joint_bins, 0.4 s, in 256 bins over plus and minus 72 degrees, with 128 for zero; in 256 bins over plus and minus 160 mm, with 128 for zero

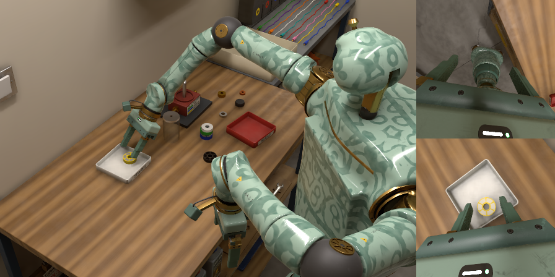R joints -59 129 12 80 8 18 -89, 565 -456 48, 53 24 -81, 40 -91 -1, 57. L joints 123 30 -106 115 138 -94 108, 399 101 237, 0 0 -100, 0 -100 0, 110. Torso joints 334. Base. Camera 628 762 1118, -20 -74 -64, -97 22 4

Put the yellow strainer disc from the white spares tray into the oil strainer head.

120 127 135 124 128 127 126 133 128 128 128 128 128 128 128 255 128 128 128 128
